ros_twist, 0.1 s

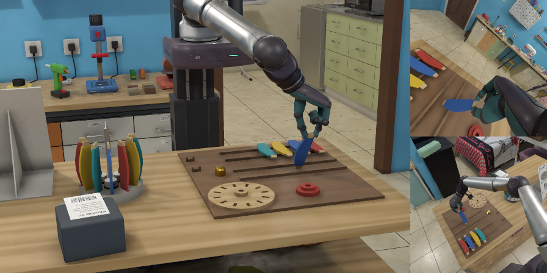R 683 142 129, -2 0 -100, -1 100 0, 5, tips 15 31 124, 16 59 126, 6 44 71, -10 40 63, -22 39 57. Base. Camera 1966 -395 561, -93 20 -30, 21 98 -3

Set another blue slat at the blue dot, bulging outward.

twist: {linear: {x: -0.001, y: 0.003, z: 0.045}, angular: {x: 0.00, y: 0.00, z: 0.00}}
gripper: {position: 0.000}
thumb: {thumb_x: 0.000, thumb_y: 0.000, thumb_z: 0.000}
index: {index_x: 0.000, index_y: 0.000, index_z: 0.000}
middle: {middle_x: 0.000, middle_y: 0.000, middle_z: 0.000}
ring: {ring_x: 0.000, ring_y: 0.000, ring_z: 0.000}
little: {little_x: 0.000, little_y: 0.000, little_z: 0.000}
cmd_vel: {linear: {x: 0.000, y: 0.000}, angular: {z: 0.00}}
